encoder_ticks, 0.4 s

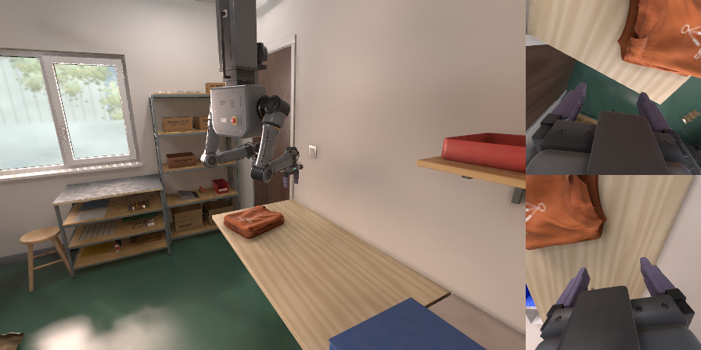R joints -23 -2 -9 124 -27 -103 -56, 285 -149 1074, 2 0 -100, 100 0 2, 94. L joints -22 2 -14 125 -15 -102 -61, 283 151 1074, 1 0 -100, -100 0 -1, 94. Torso joints 716. Base. Camera -966 -1142 1587, 68 68 -27, 70 -71 -2
1790,2023,1940,3463,1740,880,1414,94,1793,2076,1889,3469,1872,882,1355,94,716,0,0,2048

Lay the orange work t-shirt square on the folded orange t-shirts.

done
